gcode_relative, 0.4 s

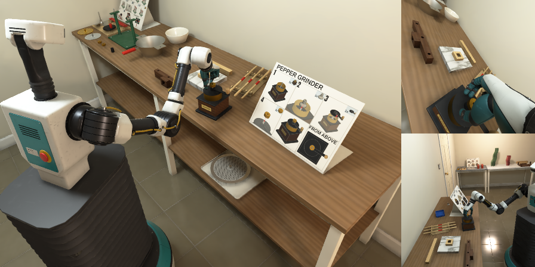R 658 -275 154, 0 0 -100, 99 13 0, 34, tips 15 22 124, 24 71 125, 6 72 126, -10 40 66, -22 39 60. Base. Camera -468 -807 909, 67 36 -65, 41 -91 -7

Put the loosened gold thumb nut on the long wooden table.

G91 G1 X4.2 Y-24.3 Z0.4 A0.0 B0.0 C0.0 S33.4
